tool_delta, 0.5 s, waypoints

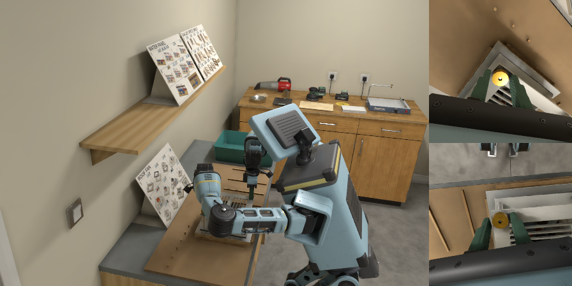R 198 991 1543, 0 100 -1, -11 -1 -99, 35. L -31 993 1408, -1 100 -1, -18 1 98, 35. Base. Camera 1141, 1 42 91, 100 -2 0

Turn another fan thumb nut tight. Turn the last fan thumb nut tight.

R499500500500500377500 L500500499500500374500 B500500500
